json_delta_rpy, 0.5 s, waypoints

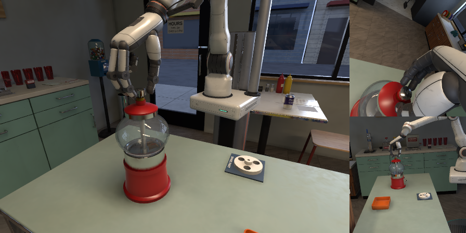R 698 105 328, 0 1 -100, 98 -17 0, 38, tips 21 37 177, 34 96 178, 9 96 178, -14 57 93, -30 55 85. Base. Camera 1019 505 450, -70 -61 -38, -65 76 -1

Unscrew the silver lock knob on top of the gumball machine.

{"arm": {"position": {"x": 1.6, "y": 0.0, "z": 0.8}, "rotation": {"roll": -0.8, "pitch": 0.0, "yaw": -40.4}, "thumb": {"thumb_x": 0.1, "thumb_y": 0.1, "thumb_z": 0.0}, "index": {"index_x": 0.1, "index_y": 0.4, "index_z": 0.0}, "middle": {"middle_x": 0.0, "middle_y": 0.3, "middle_z": 0.4}, "ring": {"ring_x": -0.1, "ring_y": 0.1, "ring_z": -0.5}, "little": {"little_x": 0.4, "little_y": 0.0, "little_z": -0.2}}, "base": {"forward": -0.2, "left": 0.3, "turn_left": 0.0}}
